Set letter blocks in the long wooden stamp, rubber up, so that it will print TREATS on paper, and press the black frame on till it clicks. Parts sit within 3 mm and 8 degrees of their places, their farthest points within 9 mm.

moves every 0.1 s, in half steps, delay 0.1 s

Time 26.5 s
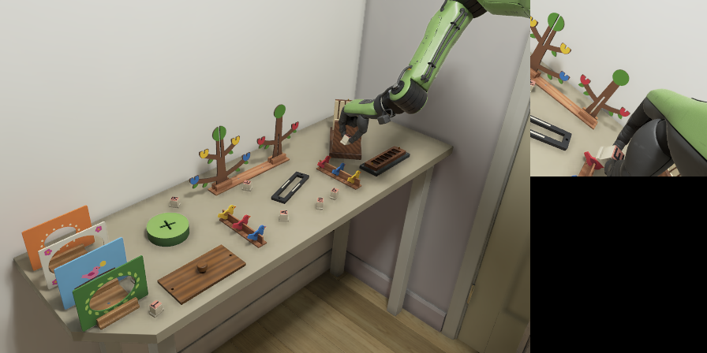C532 R558665561487597521427476564004t516533624i516560625m507545562r490543556e623571568

R509554526498460474500
R514554528498456474500
R520550529497454476500
R524546529497452478500
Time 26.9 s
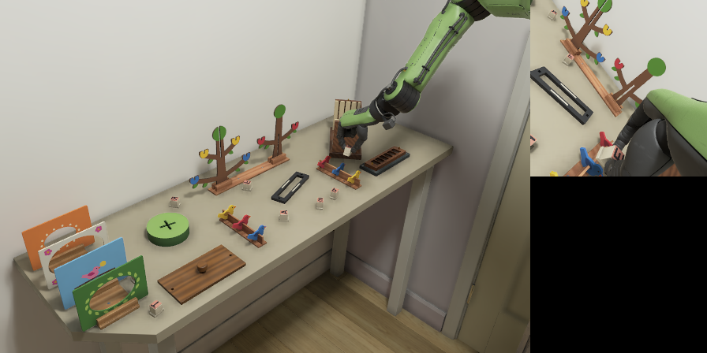C532 R561676567499598518408492539004t516533624i516560625m507545562r490543556e626572568

R526540529497450482500
R532534531497450484500
R538528531495448488500
R543522530497448491500
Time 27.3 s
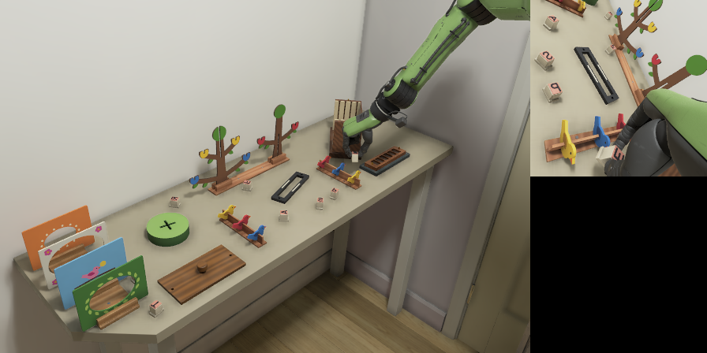C532 R568684574506598517400506503004t516533624i516560625m507545562r490543556e630575568

R545514531496448494500
R549506530495448496500
R555502530494448500500
R558494529494448504500
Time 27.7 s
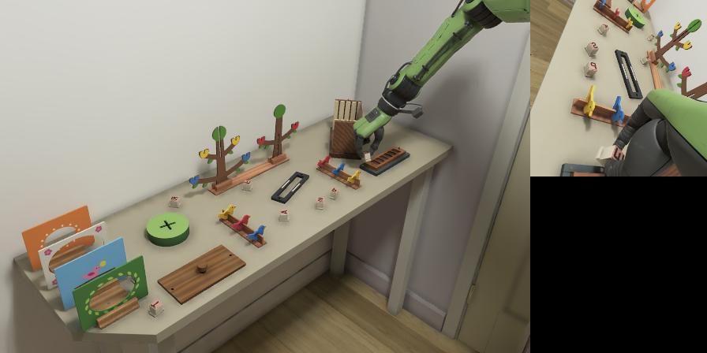C532 R578687581504599516407509464004t516533624i516560625m507545562r490543556e634577569

R560488528494448506500
R563480526494450511500
R560484534499458516500
R552492540503472522500
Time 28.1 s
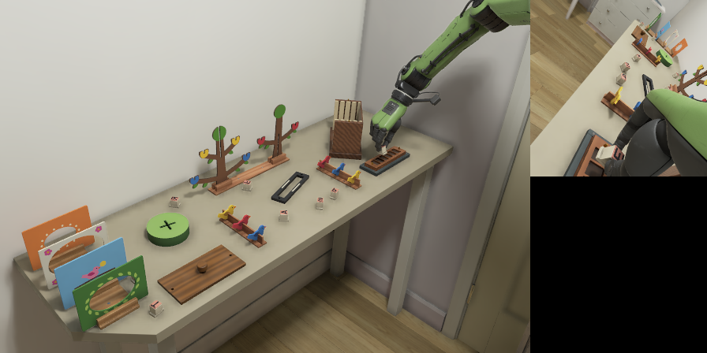C532 R590685587492599511426502433004t516533624i516560625m507545562r490543556e639579568

R538504537506488521500
R524514529507502517500
R512512516
hold
